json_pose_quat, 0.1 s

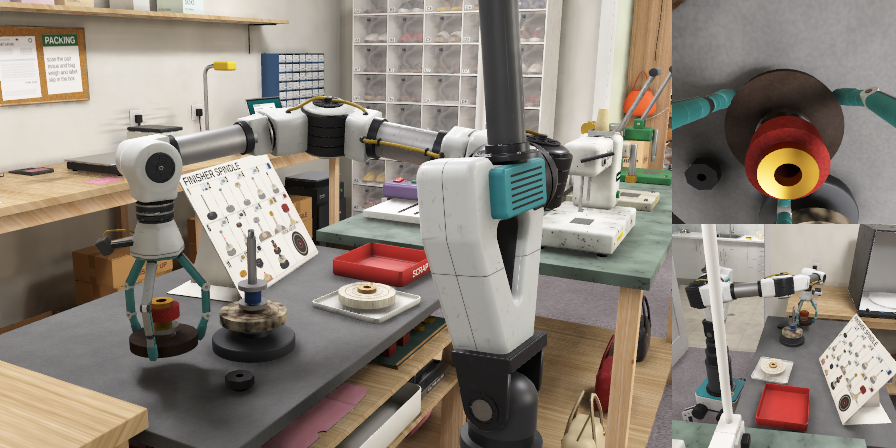R 505 221 58, -1 0 -100, 57 -82 0, 103, tips 0 -57 199, 50 29 200, -50 29 200. Base. Camera -404 931 519, 60 -77 -23, -79 -61 0
{"arm": {"position": [0.505, 0.221, 0.058], "rotation": [0.001, 0.955, 0.298, -0.004], "gripper": 0.103, "thumb": [0.000, -0.057, 0.199], "index": [0.050, 0.029, 0.200], "middle": [-0.050, 0.029, 0.200]}, "base": [0.000, 0.000, 0.000]}

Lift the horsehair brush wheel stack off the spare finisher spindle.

{"arm": {"position": [0.505, 0.222, 0.020], "rotation": [-0.001, 0.955, 0.298, -0.002], "gripper": 0.088, "thumb": [0.000, -0.036, 0.198], "index": [0.022, 0.012, 0.197], "middle": [-0.023, 0.011, 0.197]}}
